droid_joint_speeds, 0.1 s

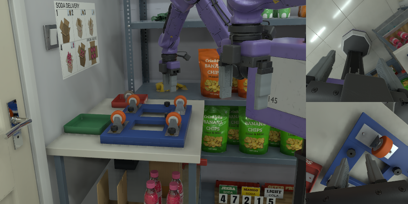R joints 155 15 -84 117 47 -59 -94, 133 -616 120, 0 1 -100, -8 100 1, 38. L joints 143 29 72 112 104 101 -138, 355 46 265, 0 0 -100, 0 -100 0, 94. Torso joints 733. Base. Camera 822 514 447, -45 -85 -28, -88 48 -3

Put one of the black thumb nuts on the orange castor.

[-0.01, 0.23, 0.15, -0.01, -0.10, 0.38, -1.74, 0.59, 0.00, 0.00, 0.01, 0.01, 0.00, -0.01, 0.02, 0.00, 0.004, 0.000, 0.000, 0.00]
